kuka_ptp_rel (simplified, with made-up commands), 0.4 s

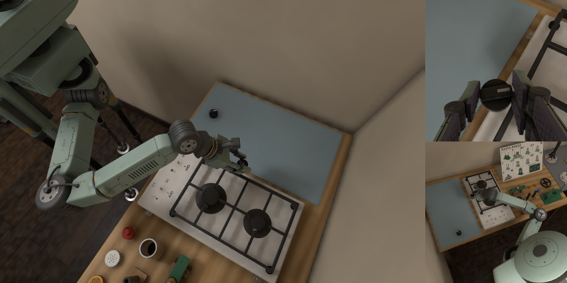R joints 67 92 -74 115 -99 67 27, 796 -11 123, 59 26 -76, 41 -91 0, 36. Torso joints 603. Base. Camera 835 -303 835, -19 41 -89, 92 39 -2

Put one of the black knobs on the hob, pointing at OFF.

PTP_REL {A1 9.66, A2 -5.43, A3 4.03, A4 5.34, A5 13.58, A6 2.40, A7 -22.62}
GRIP(27.9)
